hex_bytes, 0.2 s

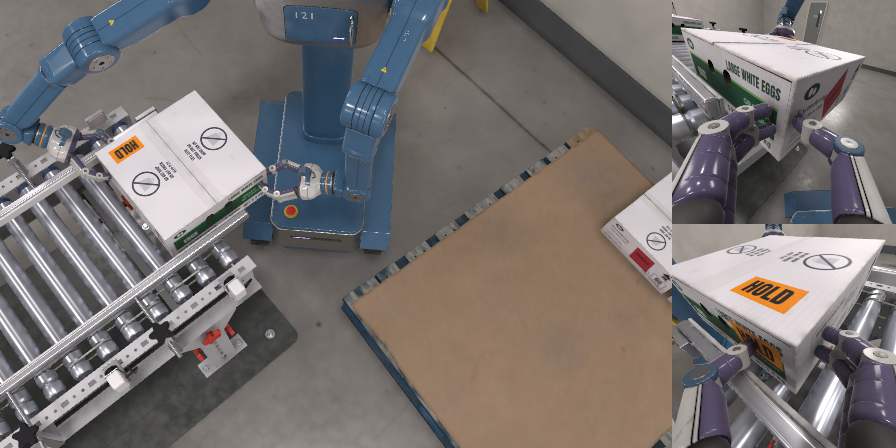R -526 1453 782, 89 43 -15, -17 2 -99, 67, tips 0 -39 147, 12 48 146, -12 42 147. L -132 1469 740, -97 21 16, 14 -7 99, 19, tips 0 17 146, 12 -21 147, -12 -16 145. Camera 2308, 3 92 39, 100 -3 0

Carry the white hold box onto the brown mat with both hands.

8247FE7F18008008009718008008008008008008008008008197FF7F1800800800F89800800800800800800800800800
